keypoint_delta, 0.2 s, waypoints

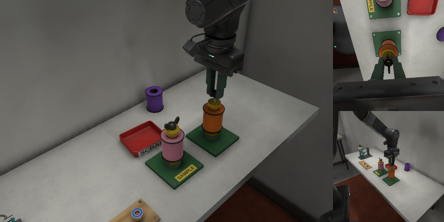R 111 392 590, 0 100 0, -67 0 74, 19. Base. Camera 552, -2 61 79, 100 3 0

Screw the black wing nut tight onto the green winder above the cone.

R500510500494499506504499494 B500500500
